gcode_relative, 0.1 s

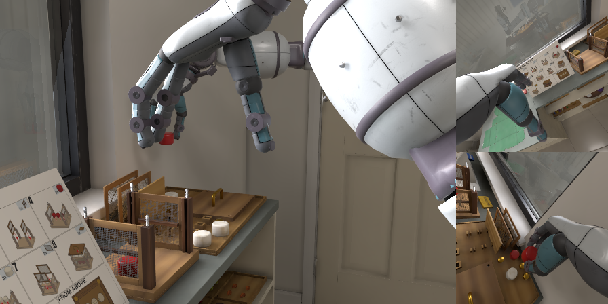R 893 -302 224, 0 0 -100, 79 62 0, 36, tips 21 30 154, 34 86 155, 9 86 155. L 459 546 411, 0 1 -100, -100 2 0, 119, tips 21 14 152, 30 -130 154, 6 -130 154. Base. Camera 230 1171 543, 30 -93 -23, -95 -31 0

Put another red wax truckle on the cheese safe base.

T1 G91 G1 X-7.5 Y25.5 Z0.6 A-0.2 B0.0 C-2.2 S20.8
